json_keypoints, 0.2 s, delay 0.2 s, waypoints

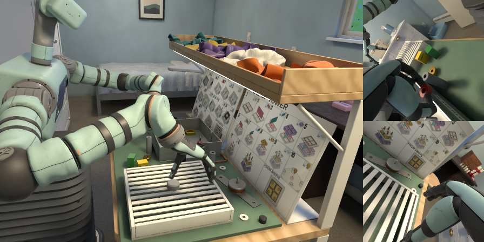R 487 -450 146, 0 0 -100, 97 -26 0, 81, tips 13 -10 103, 18 89 104, 3 90 105. L 456 -25 94, 9 -11 -99, 31 95 -8, 8, tips 15 -24 91, 15 -52 92, 5 -38 53. Base. Camera 297 -978 521, 27 89 -37, 96 -27 4
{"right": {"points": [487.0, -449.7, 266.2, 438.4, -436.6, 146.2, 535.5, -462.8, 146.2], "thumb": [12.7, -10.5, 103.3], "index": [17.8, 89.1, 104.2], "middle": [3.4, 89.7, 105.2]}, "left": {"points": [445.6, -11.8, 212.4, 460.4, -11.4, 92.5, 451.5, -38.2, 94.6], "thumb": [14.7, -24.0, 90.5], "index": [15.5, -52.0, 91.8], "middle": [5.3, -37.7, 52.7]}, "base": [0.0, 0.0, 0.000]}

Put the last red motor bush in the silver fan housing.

{"right": {"points": [487.6, -450.2, 265.6, 439.0, -437.2, 145.6, 536.1, -463.5, 145.5], "thumb": [12.6, -10.3, 103.3], "index": [17.8, 89.0, 104.3], "middle": [3.4, 89.6, 105.3]}, "left": {"points": [482.9, -22.6, 216.5, 498.3, -26.5, 97.2, 492.1, -45.4, 98.7], "thumb": [15.0, -29.3, 88.0], "index": [16.8, -43.2, 87.8], "middle": [5.3, -37.8, 52.7]}, "base": [0.2, 0.4, 0.000]}
